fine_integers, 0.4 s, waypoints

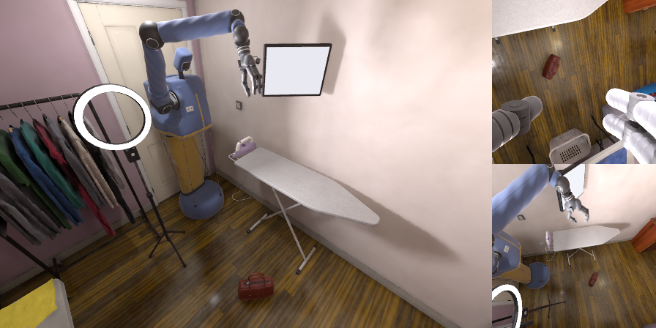R 877 -169 1575, 37 -13 -92, 84 -38 39, 68, tips 0 -46 177, 15 44 178, -15 44 178. Camera 1464 -1001 1839, -49 65 -59, 80 60 0
87678,-16891,157497,23449,15251,3476,6772,0,-4602,17670,1517,4420,17805,-1517,4420,17805

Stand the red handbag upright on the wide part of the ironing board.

87705,-16950,147542,23443,15259,3465,6856,0,-4622,17669,1517,4503,17807,-1517,4503,17807
